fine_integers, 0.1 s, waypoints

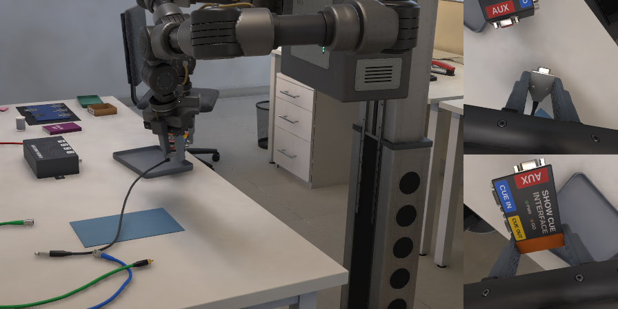R 414 -180 96, 0 -1 -100, 92 -38 0, 55. L 467 -25 106, -20 -16 -97, -64 77 1, 30. Base. Camera 872 1525 621, -32 -90 -31, -94 33 2
41431,-18019,9639,26064,17398,-61,5467,46719,-2482,10555,9826,-27184,1204,2996,0,0,0

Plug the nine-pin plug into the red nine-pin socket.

39946,-15536,9796,27535,15006,-86,4483,46981,-4417,10673,13008,-25945,1659,0,96,0,-6
